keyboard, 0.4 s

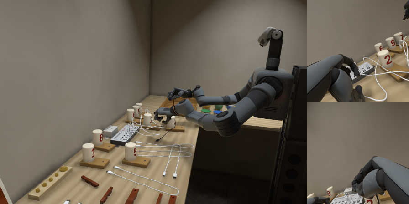R 132 377 1516, -62 37 -69, -78 -39 49, 0, tips 18 41 123, 24 50 125, 6 58 125, -14 43 56. L 54 489 1351, -26 90 34, 88 36 -30, 11, tips 18 -27 108, 26 -66 109, 6 -44 75, -13 -40 67. Base. Camera 607, 1 26 97, 100 -3 0

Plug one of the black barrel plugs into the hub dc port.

R> d16 r17 w21 i5 q4 j6 L> a19 f37 s42 k15 e7 l10
